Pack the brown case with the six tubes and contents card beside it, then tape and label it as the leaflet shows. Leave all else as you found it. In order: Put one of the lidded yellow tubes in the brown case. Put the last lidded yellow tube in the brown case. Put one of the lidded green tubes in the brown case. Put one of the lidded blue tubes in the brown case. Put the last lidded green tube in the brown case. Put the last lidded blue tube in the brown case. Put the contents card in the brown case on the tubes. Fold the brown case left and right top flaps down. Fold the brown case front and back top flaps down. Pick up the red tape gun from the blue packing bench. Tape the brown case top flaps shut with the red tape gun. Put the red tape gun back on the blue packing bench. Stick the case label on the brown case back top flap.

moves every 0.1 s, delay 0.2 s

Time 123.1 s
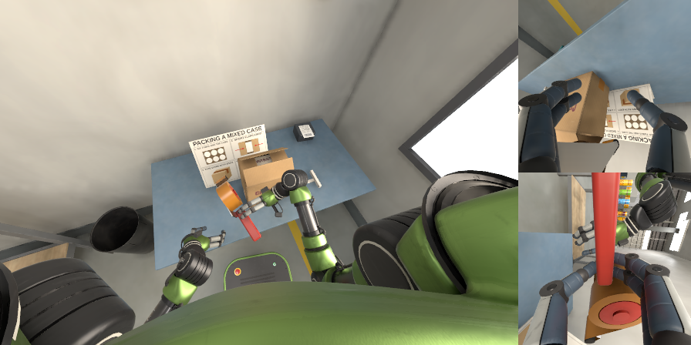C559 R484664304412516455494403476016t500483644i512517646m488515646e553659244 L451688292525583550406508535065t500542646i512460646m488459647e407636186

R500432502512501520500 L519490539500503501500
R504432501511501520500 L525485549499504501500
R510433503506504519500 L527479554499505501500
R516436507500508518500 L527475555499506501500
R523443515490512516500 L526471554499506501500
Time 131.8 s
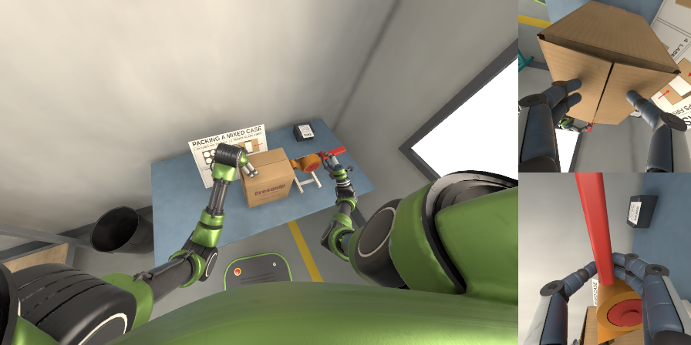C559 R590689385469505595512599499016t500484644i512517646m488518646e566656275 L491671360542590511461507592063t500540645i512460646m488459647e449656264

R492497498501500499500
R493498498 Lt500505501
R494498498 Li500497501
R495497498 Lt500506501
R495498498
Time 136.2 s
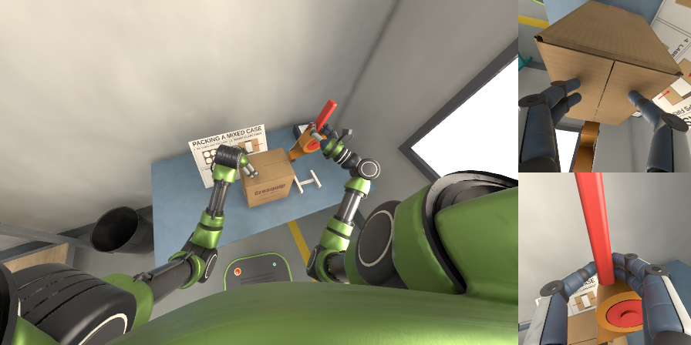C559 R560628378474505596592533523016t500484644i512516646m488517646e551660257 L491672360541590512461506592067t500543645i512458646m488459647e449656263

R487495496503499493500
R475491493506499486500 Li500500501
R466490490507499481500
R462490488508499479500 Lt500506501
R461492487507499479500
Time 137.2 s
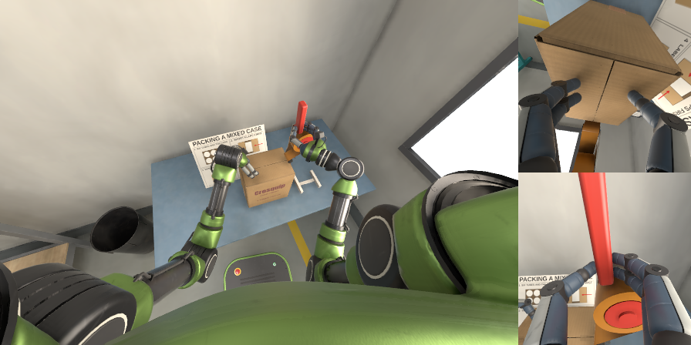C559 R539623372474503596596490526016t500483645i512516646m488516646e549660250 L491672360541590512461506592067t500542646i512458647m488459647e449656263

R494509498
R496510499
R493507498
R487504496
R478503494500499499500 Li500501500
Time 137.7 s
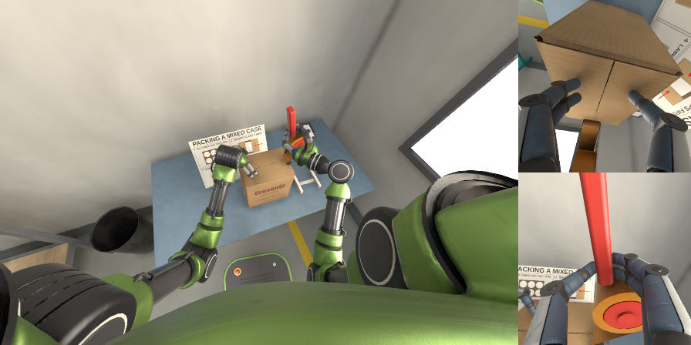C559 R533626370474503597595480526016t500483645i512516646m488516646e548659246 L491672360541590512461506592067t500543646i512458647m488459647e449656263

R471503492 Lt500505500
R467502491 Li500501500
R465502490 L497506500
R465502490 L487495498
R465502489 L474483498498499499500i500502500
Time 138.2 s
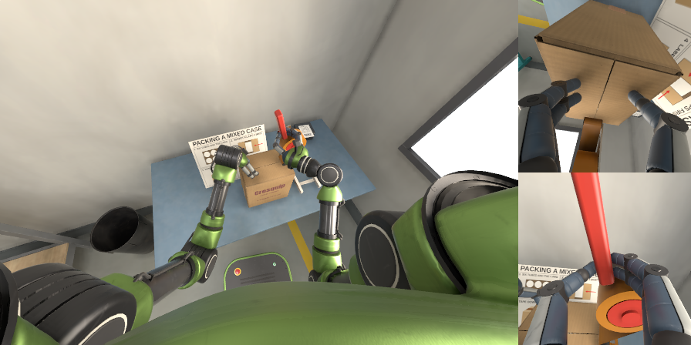C559 R523627368474503597594479526016t500483645i512515646m488517646e549659242 L491672360541590512461506592067t500543645i512459646m488459647e449656264

R465501489 L455476505499494499500t500503500i500501500
R465501488 L440475512500489499500t500497500i500499500
R466501487 L430481516501485500500t500496500i500499500
R466502487 L426486517501484500500t500496500
R466502487 L424488515502483500500
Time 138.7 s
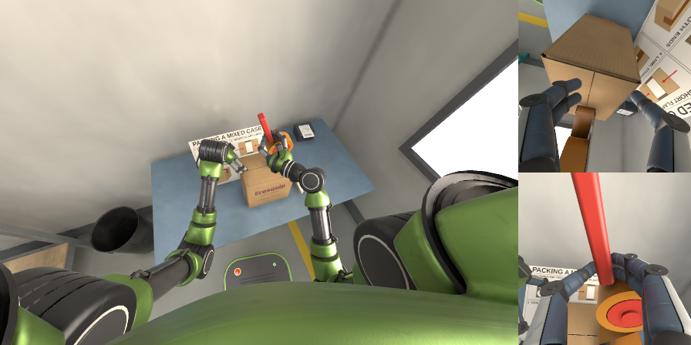C559 R509626363474503597594479526016t500483645i512515646m488517646e553658237 L476665362541590514454507589069t500546646i512459647m488459647e447656265

R466502488 L423487511502483500500
R466502488 L423482503503483501500t500499500
R466501488 L424477495503483501500
R466502488 L427472486503483501500
R466502488 L429469480503483501500
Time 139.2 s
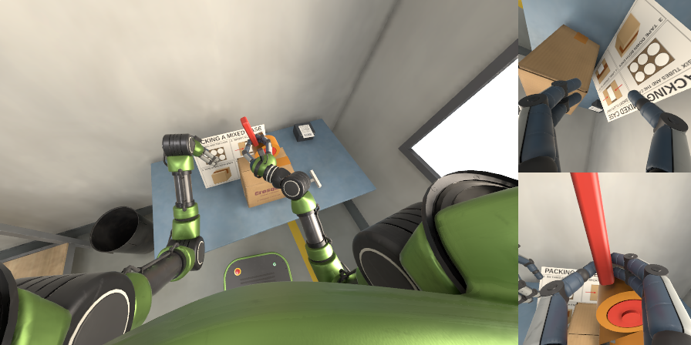C559 R495627359474503597594479526016t500483645i512515646m488517646e557658238 L444659368537589526434505575067t500543646i512459647m488459647e440655268

R466502488 L432467475503483501500
R466502488 L433467473503484501500
R466501488t500521491i500483493m500480491 L434466471503484501500
R466501489 L435465471503484502500
R467499489501500496500 L436463472502483502500
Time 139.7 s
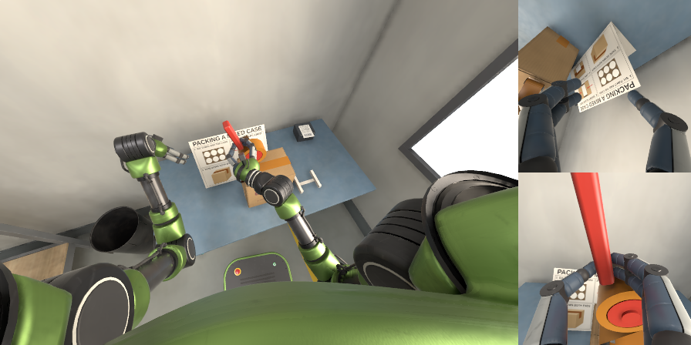C559 R481627355474503597594479526016t500483645i512515646m488517646e559659243 L414646361529588538418502557066t500542646i512459647m488459647e433655268

R468498489502500492500 L437461473502484502500
R468497489505500486500 L437458475502484502500
R467502488506500481500 L438457475503485502500
R466506488507500477500i500482492m500483492 L439455474503485502500
R466509487507499476500 L440454473502485502500
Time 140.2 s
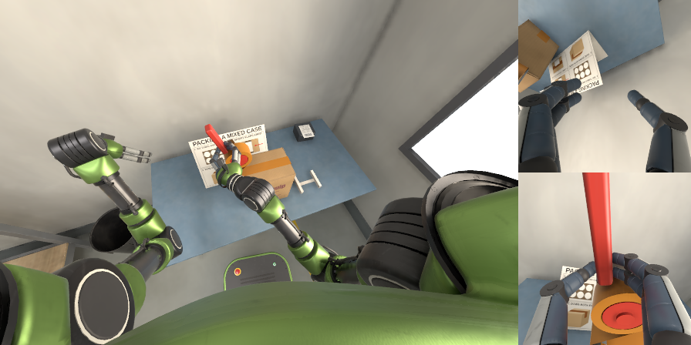C559 R467627351474503597591468525016t500483645i512516646m488516645e555660250 L386630350517586547407498536066t500542646i512459647m488459647e422651272

R467512488507499476500 L442454470502485502500
R469514489507500477500 L446455469502486502500
R479510492505500484500 L455460470502488502500
R490504495503500491500 L466467474501490502500
L479477481501493501500
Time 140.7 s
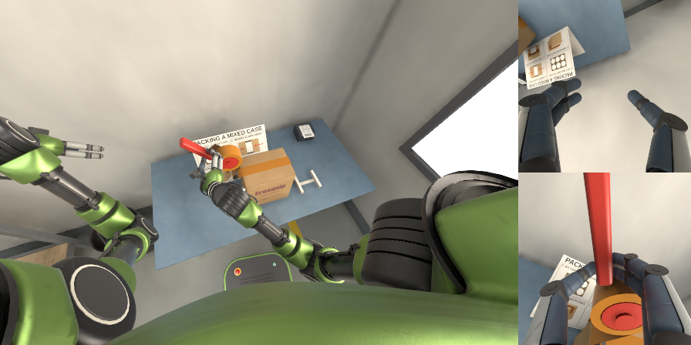C559 R453632347475503597575438521016t500483645i512516646m488515645e547660257 L360611340504585553401495515066t500542646i512459647m488459647e404642279

R501499498 L489486488
L496493494500498501500
R501499499
hold
hold
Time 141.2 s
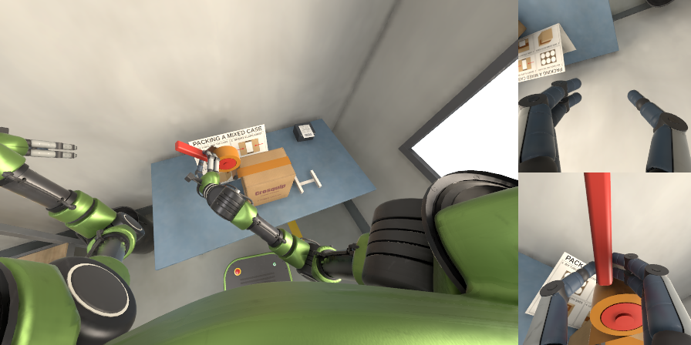C559 R451633347475503597572434520016t500483645i512516646m488515645e544660258 L352603334499584554400494507066t500542646i512459647m488459647e396636280

hold
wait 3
R503499498t500522490m500484493 L504499499
R504499498
hold
L502498498
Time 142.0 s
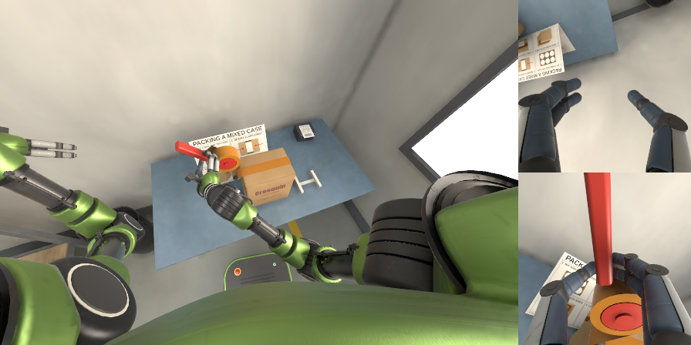C559 R451633346475503597572434520016t500483645i512516646m488515645e545660258 L352603334499584554400494507066t500542646i512459647m488459647e396636280

hold
R501499499
hold
R498502498502500496500
R489509495504500489500 L502499499
R481517491506500482500
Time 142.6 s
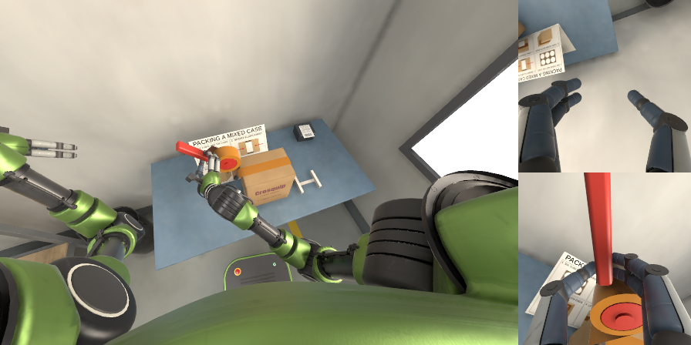C559 R451633346475503597572434520016t500483645i512516646m488515645e545660258 L353603334499584554400494507066t500542646i512459647m488459647e396636280

R476522490507500478500
R475525490507500477500
R476527491507500477500
R478529491507500476500
R481531492507499476500
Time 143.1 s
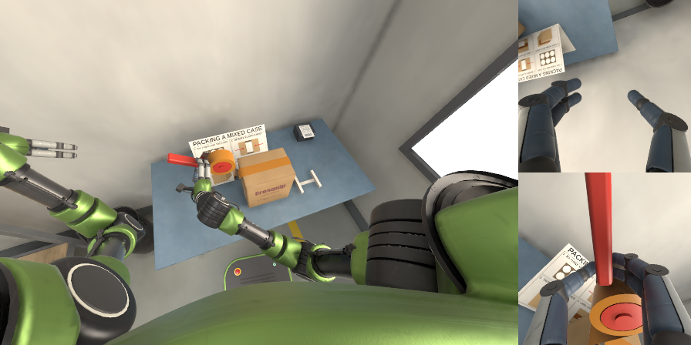C559 R443641344476501597553416514016t500483645i512516646m488515645e540659259 L353603334499584554400494507066t500542646i512459647m488459647e396637280

R483532493507499477500
R484534494507500477500m500485494
R486535494507500477500
R487536494507500477500
R490537495507500477500
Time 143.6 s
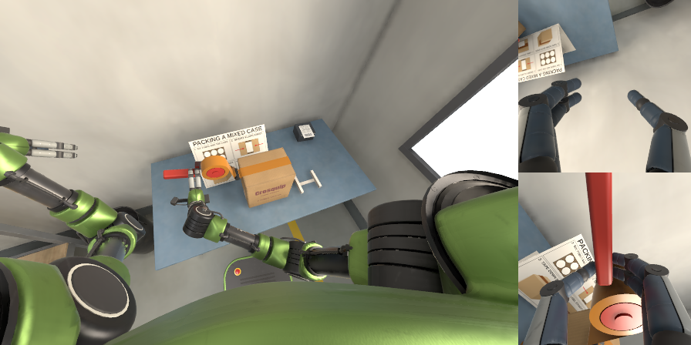C559 R434656341476500597522403506016t500483645i512516646m488515645e532658261 L353603334499584554400494507066t500542646i512459647m488459647e396637280

R492537496507500477500
R495535497506500479500
R499527498504500485500
R501519499503500490500
R503513499502500492500
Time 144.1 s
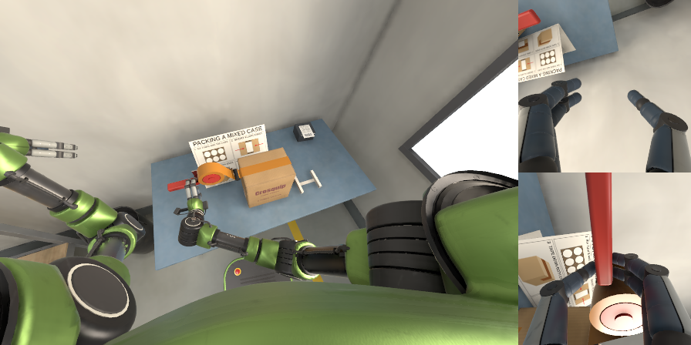C559 R430671340476499597491400497016t500483645i512516646m488515645e526656262 L353603334499584554400494507066t500542646i512459647m488459647e396637280

R503509499502500494500
R502505499501500496500
hold
hold
hold
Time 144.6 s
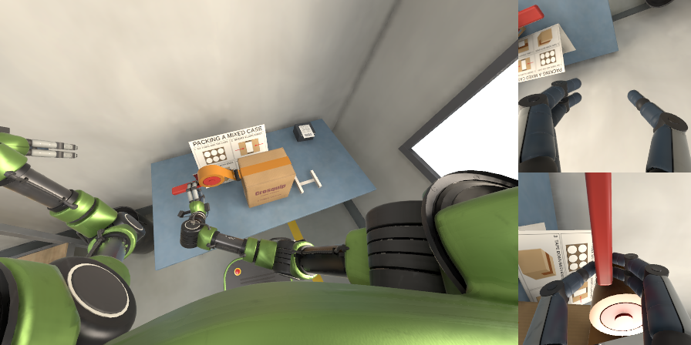C559 R430677340476499597482402495016t500483645i512516646m488515645e524656262 L353603334499584554400494507066t500542646i512459647m488459647e396637280

R506498500499498500500
R509497501498497501500
R512497502
R512497502499499502500
R510502502
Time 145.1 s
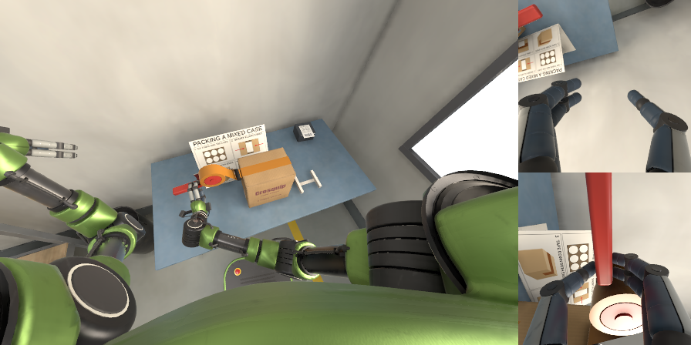C559 R432677340474501597483402496016t500483645i512516646m488515645e526656261 L353603334499584554400494507066t500542646i512459647m488459647e396637280

R509509501
R507513501t500523489m500485495
R507514501
R506514501
R506515501
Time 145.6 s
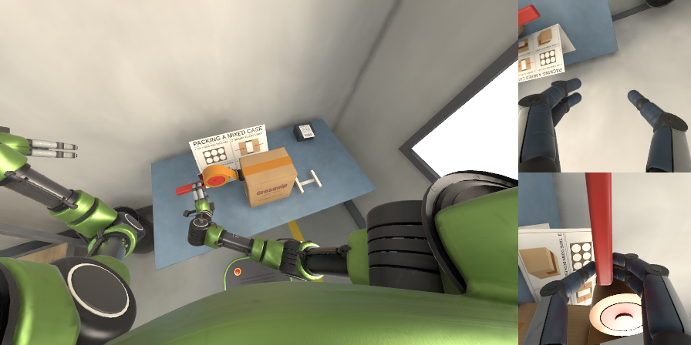C559 R435679341473501596485401497016t500483645i512516646m488516645e530657261 L353603334499584554400494507066t500542646i512459647m488459647e396637280

R506515500
R506515500
R506515500
R505512501500500500500
R504499500498500506500
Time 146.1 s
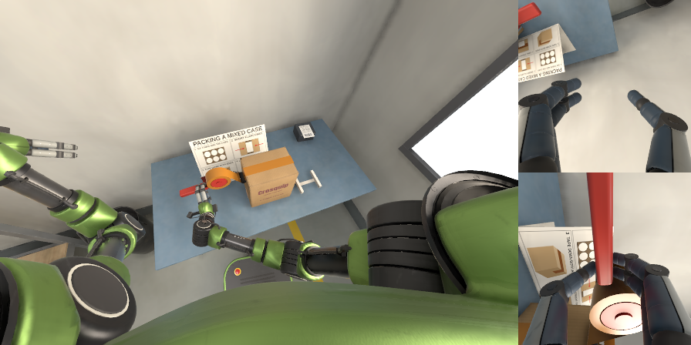C559 R436686342473501596485401497016t500483645i512516646m488516646e531657261 L353603334499584554400494507066t500542646i512459647m488459647e396637280

R503484500496500513500
R503473500495500518500
R504469500494500520500
R503466500494500520500
R503464499494500520500
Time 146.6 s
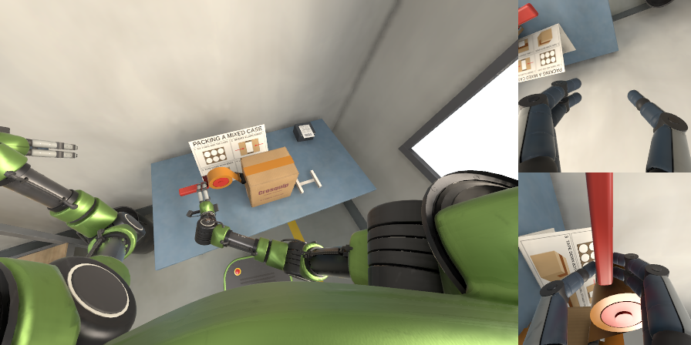C559 R437683342473501596500400501016t500483645i512516646m488515646e533658260 L353603334499584554400494507066t500542646i512459647m488459647e396637280

R503462500495500520500
R505462500495500520500
R507463501495500520500
R507463501495500520500
R505460500495500517500
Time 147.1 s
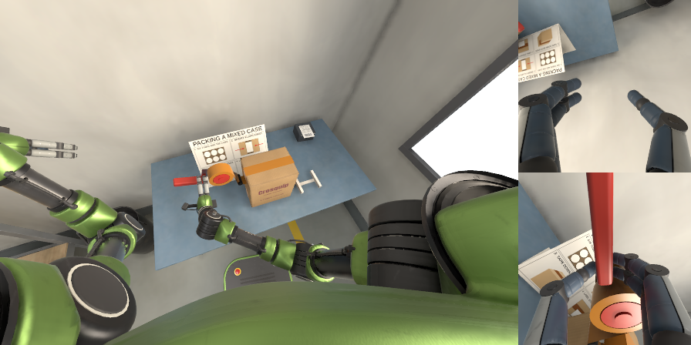C559 R438668342473501596531405510016t500483645i512516646m488515646e539659259 L353603334499584554400494507066t500542646i512459647m488459647e396637280

R501455499496500515500
R498451498497500513500
R496450498497500513500
R497450498497500512500
R498452498497500512500
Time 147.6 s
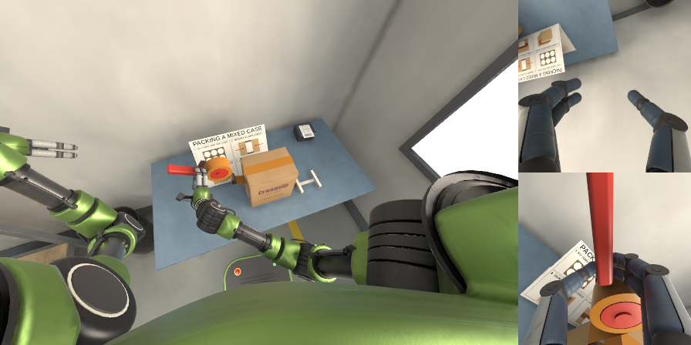C559 R438651342473501596553417516016t500483645i512516646m488515646e540659259 L353603334499584554400494507066t500542646i512459647m488459647e396637280

R497457498497500510500
R497465497498500507500
R497477497499500504500
R499488498
hold
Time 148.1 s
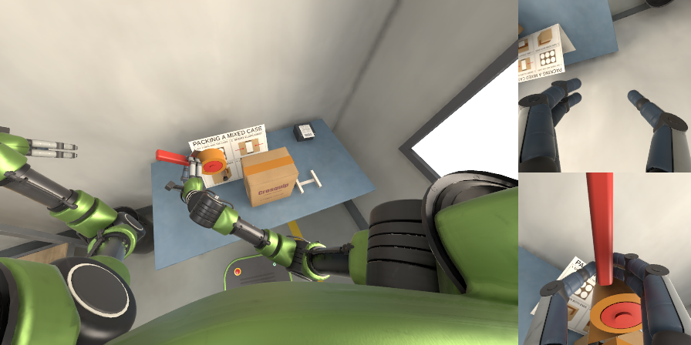C559 R437633342472501596566427520016t500483645i512516646m488515646e535658261 L353603334499584554400494507066t500542646i512459647m488459647e396637280

hold
hold
B500506502
B500515506
B500526511
B499536515
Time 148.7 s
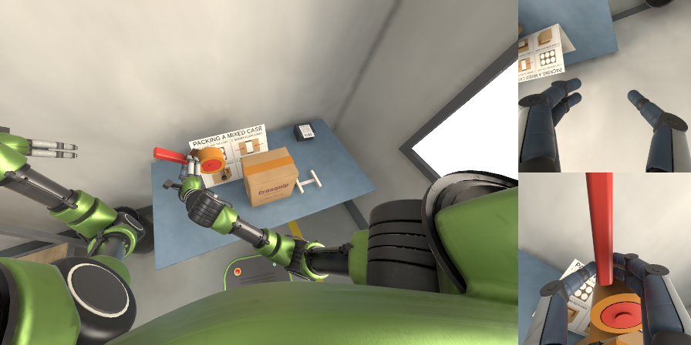C559 R436631342473501596567428520016t500483645i512516646m488516646e533658261 L353603334498584554400493507066t500542646i512459647m488459647e395636280

B499545517
B499552520
B499555522
B499556523
B499556522
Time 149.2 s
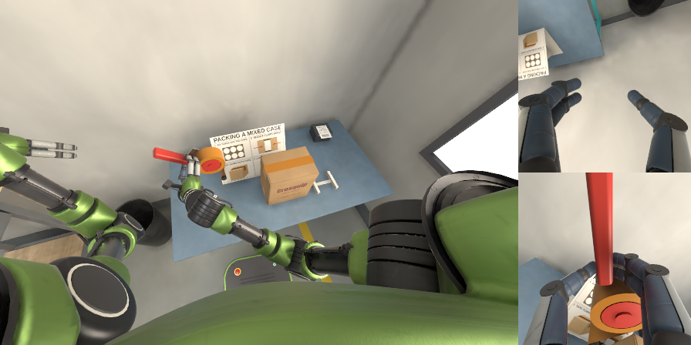C559 R436631341472501596566428520016t500483645i512516646m488516646e533658261 L352603334498584554400494507066t500542646i512459647m488459647e396637280

B499553521
B499548519
B499541517
B500533513
B500523509
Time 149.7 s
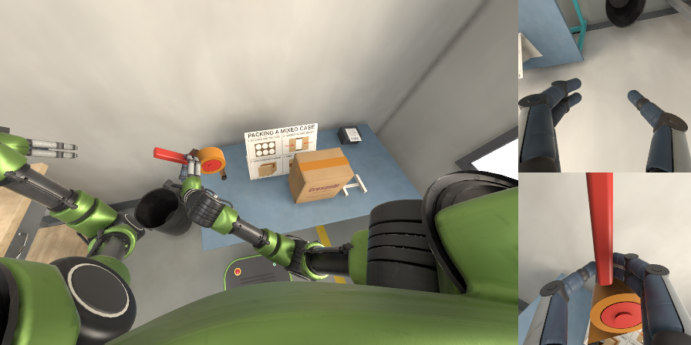C559 R437632342473501596566428520016t500483645i512516646m488515646e535658261 L353604334499584554400494507066t500542646i512459647m488459647e397637280

B500511505
hold
hold
hold
hold
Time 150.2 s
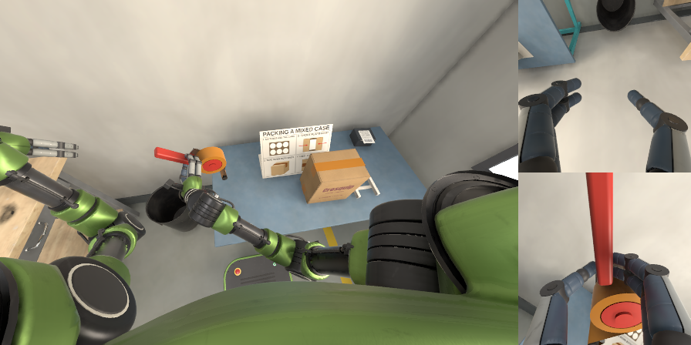C559 R438632342473501596566428520016t500483645i512516646m488515646e536658261 L354604334499584554400494507066t500542646i512459647m488459647e398636281

hold
hold
hold
hold
hold
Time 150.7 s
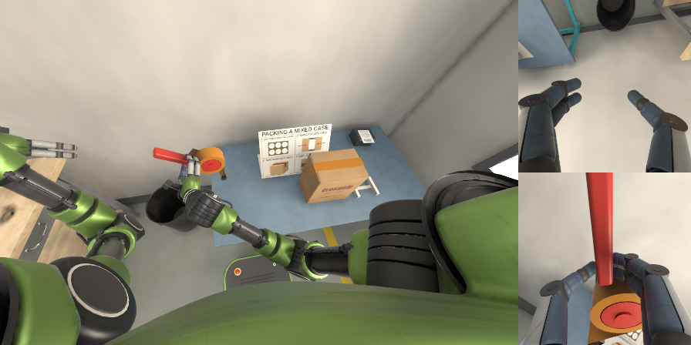C559 R436632342473501596566428520016t500483645i512516646m488516646e534658261 L353604334499584554400494507066t500542646i512459647m488459647e396637280

hold
hold
hold
R501499500501500498500
R504502508502497493500
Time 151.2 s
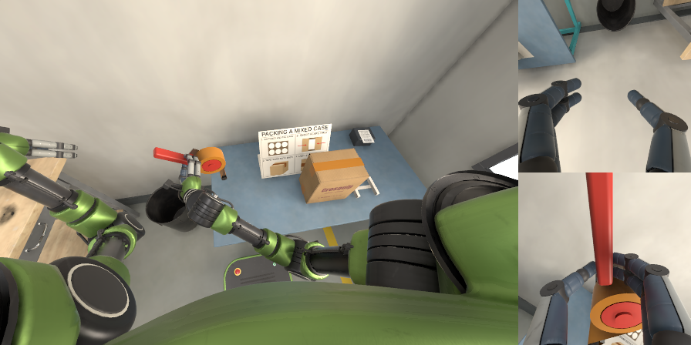C559 R436632342473501596566428520016t500483645i512516646m488516646e534658261 L353603334498584554400494507066t500542646i512459647m488459647e396637280

R507506517504494486500
R509510526506490479500
R510514531507487474500
R511517532508483472500
R512518530507481471500
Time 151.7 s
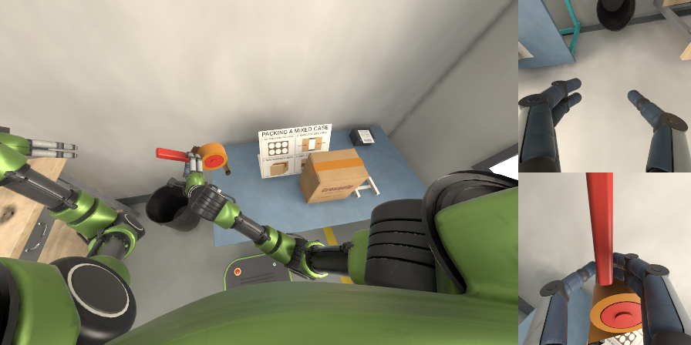C559 R438634346467502594556419521016t500483645i512516646m488515646e534658263 L353603334499584554400494507066t500542646i512459647m488459647e396637280

R513518526507478473500
R514518522506476474500
R516519517505474477500
R517518513505473478500
R519517508505471481500
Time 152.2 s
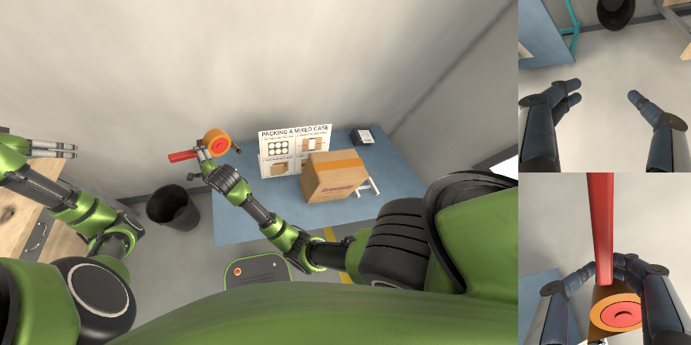C559 R442642359444511582514404523016t500483645i512516646m488515646e535657267 L353603334499584554400494507066t500542646i512459647m488459647e396637280

R521515504505470483500
R524512499506468486500
R527510496506468488500
R530509492506467491500
R532509490507467493500
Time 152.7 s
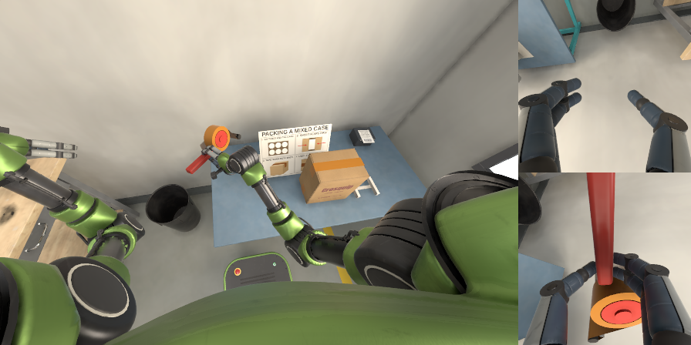C559 R449650361420526554479403515016t500483645i512517646m488516646e537657272 L353603334499584554400494507066t500542646i512459647m488459647e396636280

R535510488507466495500
R537511487508466497500
R540515486508466499500
R542521487508466501500
R539534490506470502500
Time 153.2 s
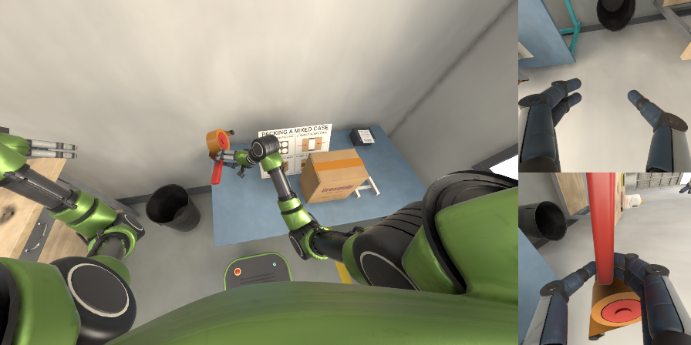C559 R462655357406532512467406493016t500483645i512517646m488516646e541656277 L353603334499584554400494507066t500542646i512459647m488459647e396637280

R533547495505475503500
R522558498502484502500
R512564500500492500500
R506567498498497498500
R504567495498500496500
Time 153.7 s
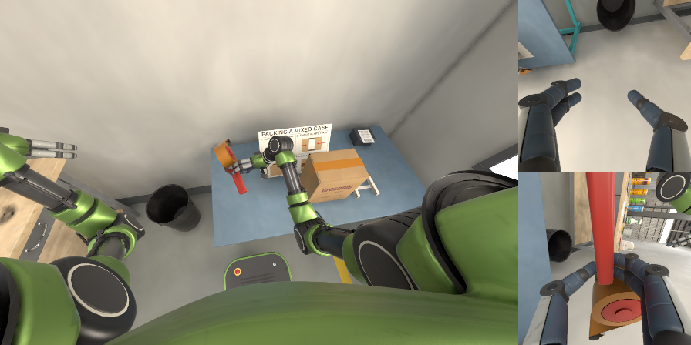C559 R476671352408530476476406475016t500483645i512517646m488516646e544656279 L353603334499584554400494507066t500542646i512459647m488459647e396636279

R504567491498500496500
R505565488498500496500
R505562488498500495500
R505558489500500495500
R503553492501500494500
